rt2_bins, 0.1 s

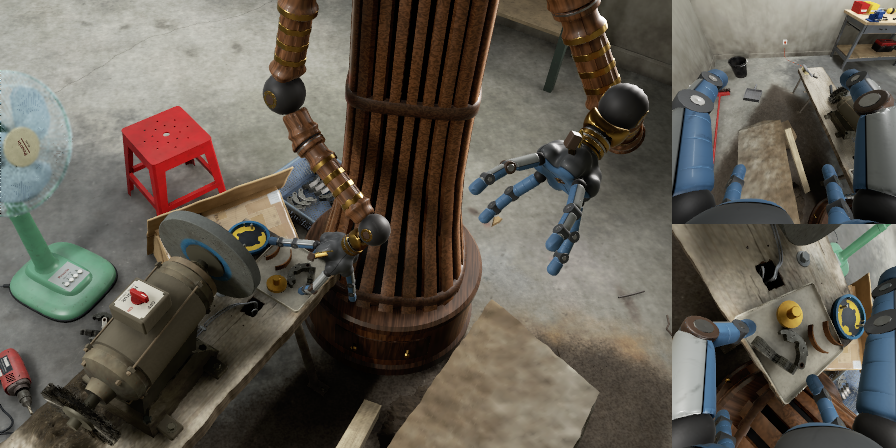R 289 -227 498, -6 -59 -80, -99 11 -1, 111, tips 0 -65 179, 144 0 159, 1 65 179, -146 0 157. L 642 195 1145, 66 -56 -50, -13 -74 66, 195, tips 0 110 179, 110 0 179, 0 -110 179, -110 0 179. Base. Camera 1488 -30 2021, -67 -7 -74, -14 99 3

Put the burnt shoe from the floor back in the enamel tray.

0 128 128 125 121 132 129 110 128 128 128 128 128 128 128 128 128 128 128 128 128 128 128 128 128 128 0 128 128 128 128 128 128 128 128 128 128 128 128 128 128 128
